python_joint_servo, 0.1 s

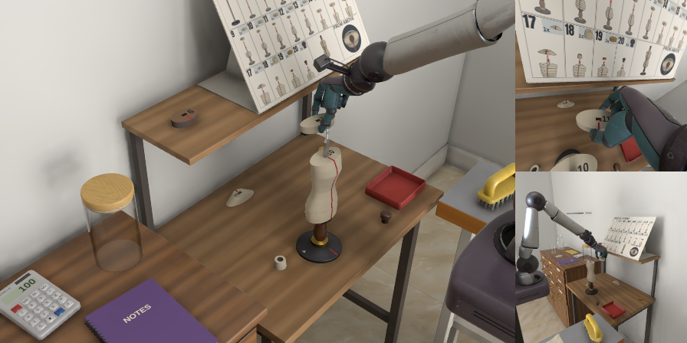R joints 12 15 11 111 -38 18 73, 572 -19 302, 19 24 -95, 80 -59 1, 25, tips 15 19 124, 15 74 125, 6 45 63, -10 43 56, -22 42 51. Torso joints 664. Base. Camera -146 976 1070, 54 -59 -60, -74 -67 0
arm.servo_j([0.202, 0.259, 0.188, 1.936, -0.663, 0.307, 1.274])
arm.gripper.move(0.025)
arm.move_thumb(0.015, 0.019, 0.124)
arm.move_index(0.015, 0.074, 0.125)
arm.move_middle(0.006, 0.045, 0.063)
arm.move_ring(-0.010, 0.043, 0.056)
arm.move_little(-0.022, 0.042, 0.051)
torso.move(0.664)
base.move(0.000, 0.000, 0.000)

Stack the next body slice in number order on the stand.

arm.servo_j([0.342, 0.140, 0.369, 1.903, -0.382, 0.435, 0.952])
arm.gripper.move(0.010)
arm.move_thumb(0.016, 0.031, 0.122)
arm.move_index(0.016, 0.062, 0.123)
arm.move_ring(-0.011, 0.043, 0.055)
arm.move_little(-0.021, 0.041, 0.051)
